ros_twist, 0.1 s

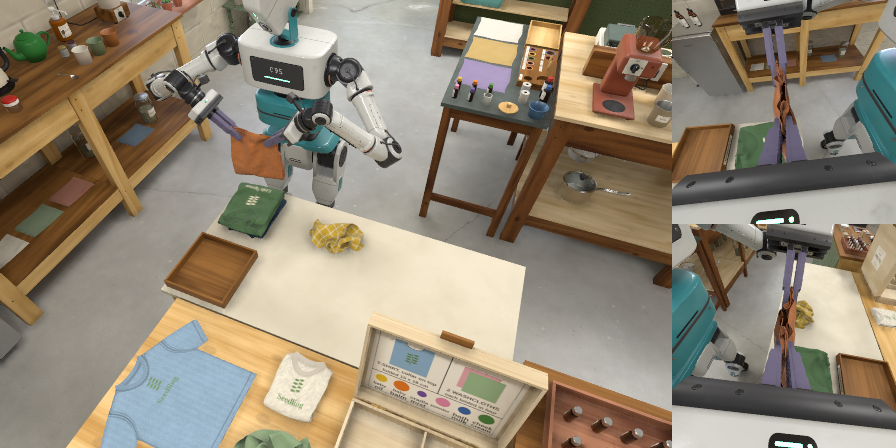R 361 -53 1097, -2 77 -64, 100 3 0, 8. L 358 59 1098, 2 -77 -64, -100 -4 1, 7. Base. Camera 1338 684 2018, -60 -23 -76, -36 93 0

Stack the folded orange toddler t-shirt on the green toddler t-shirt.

right_twist: {linear: {x: 0.002, y: 0.000, z: -0.031}, angular: {x: 0.00, y: 0.00, z: 0.00}}
right_gripper: {position: 0.006}
left_twist: {linear: {x: -0.001, y: 0.000, z: -0.031}, angular: {x: 0.00, y: 0.00, z: 0.00}}
left_gripper: {position: 0.006}
cmd_vel: {linear: {x: 0.000, y: 0.000}, angular: {z: 0.00}}
